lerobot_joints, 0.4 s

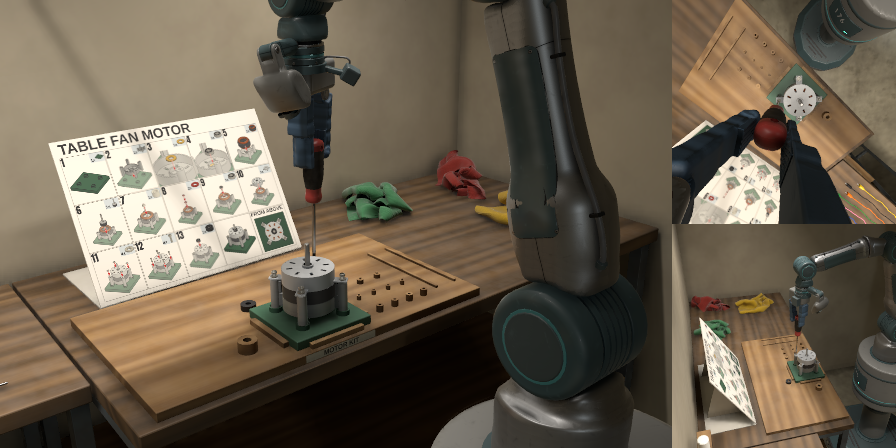R joints -4 10 94 0 75 -24, 514 36 271, 2 0 -100, -48 88 0, 31. Torso joints 52. Base. Camera -441 611 579, 78 -51 -35, -56 -83 -2
{"j1.pos": -4.2, "j2.pos": 9.6, "j3.pos": 94.3, "j4.pos": 0.1, "j5.pos": 75.1, "j6.pos": -24.2, "grip.pos": 34, "t1.pos": 52.4, "forward.pos": 0.0, "left.pos": 0.0, "turn_left.pos": 0.0}

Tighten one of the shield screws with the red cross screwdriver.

{"j1.pos": -4.0, "j2.pos": 11.2, "j3.pos": 92.6, "j4.pos": 0.0, "j5.pos": 74.3, "j6.pos": 32.6, "grip.pos": 25, "t1.pos": 52.3, "forward.pos": -0.1, "left.pos": -0.1, "turn_left.pos": 0.0}
